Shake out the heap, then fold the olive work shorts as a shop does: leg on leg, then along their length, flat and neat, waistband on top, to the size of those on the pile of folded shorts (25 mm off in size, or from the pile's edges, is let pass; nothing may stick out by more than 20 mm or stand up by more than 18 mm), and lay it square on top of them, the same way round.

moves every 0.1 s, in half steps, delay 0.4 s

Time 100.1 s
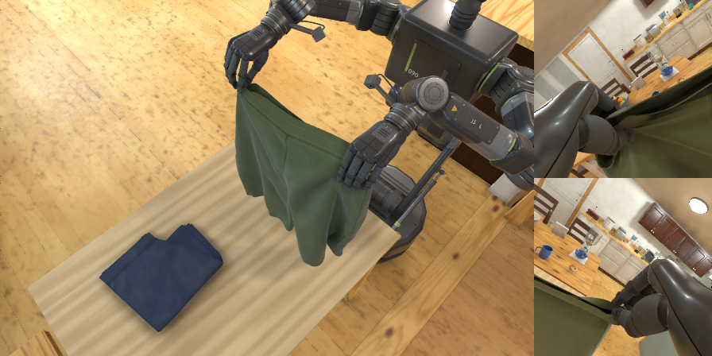C557 R479655414463586465438449441000t517538624i522552626m504547626r488547622l473549610e512664513 L535662355463586465562551559000t516460625i522446626m503451626r488453621l472451609e638666369

R489418488495500507500e513468474 L489416488495500507500
R524570518508500493500e488532528 L524568518506500494500
R519574517506500494500e486532529 L520574514506500494500
R485428486494500506500 L485428486492500507500
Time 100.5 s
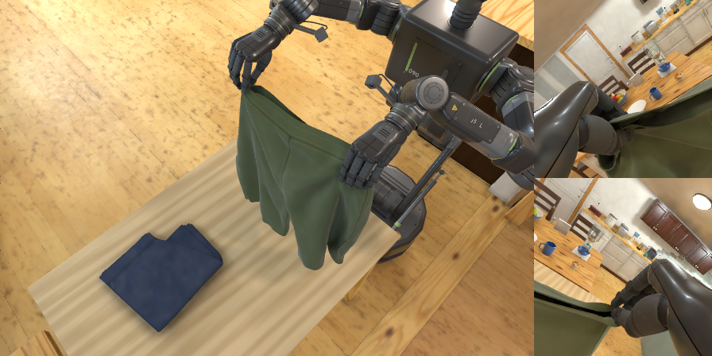C557 R481658415464587466437451440000t517538624i522552626m504547626r488547622l473549610e512665513 L536666356465587466563549560000t516460625i522446626m503451626r488453621l472451609e638666369

R489422488494500506500 L489420488495500507500
R522574518508500493500 L522574518508500493500e516534484
R525624523 L525624520508500491500e526556473
R503534501500500500500 L503536501500500500500e509518492
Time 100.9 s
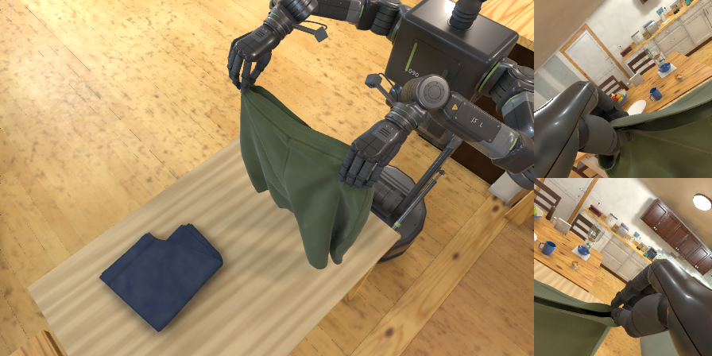C557 R479652414463586465437449441000t517538624i522552626m504547626r488547622l473549610e512664513 L535660355463586465562551559000t516460625i522446626m503451626r488453621l472451609e638666369

R492468491494500506500 L491466489494500506500
R497474495 L497474495
hold
hold
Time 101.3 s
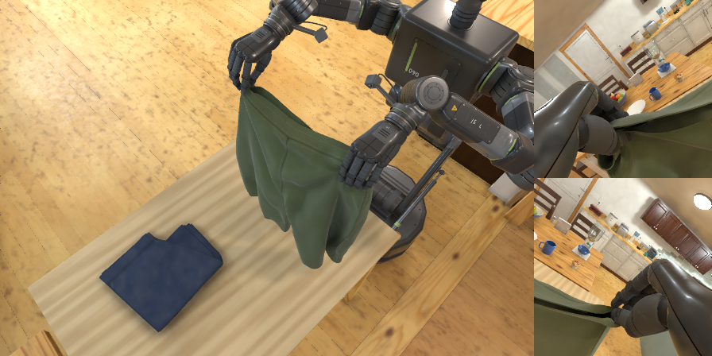C557 R482664416465588468436453439000t517538624i522552626m504547626r488547622l473549610e510669516 L537671358465588467564548561000t516460625i522446626m503451626r488453621l472451609e640671367

L503498501
hold
hold
hold
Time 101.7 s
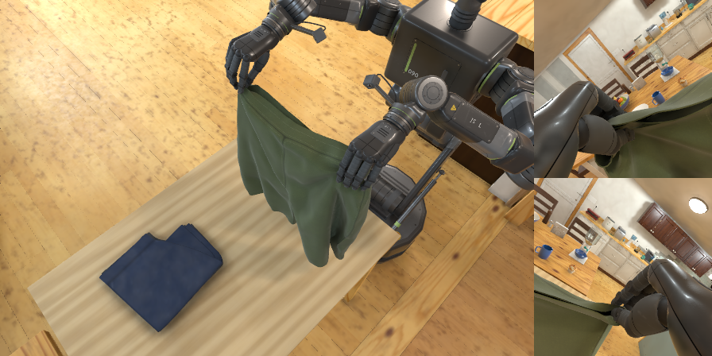C557 R481659414463587466437450441000t517538624i522552626m504547626r488547622l473549610e511668515 L536667356464586465563550560000t516460625i522446626m503451626r488453621l472451609e639669368

hold
hold
hold
hold
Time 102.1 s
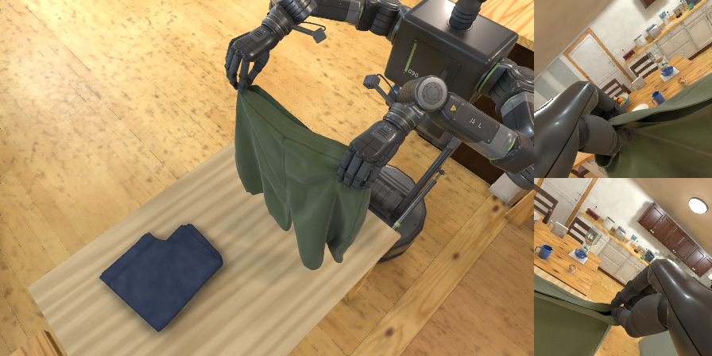C557 R480660414463587466437450441000t517538624i522552626m504547626r488547622l473549610e511668515 L536667356464586465563550560000t516460625i522446626m503451626r488453621l472451609e639669368

hold
hold
hold
hold
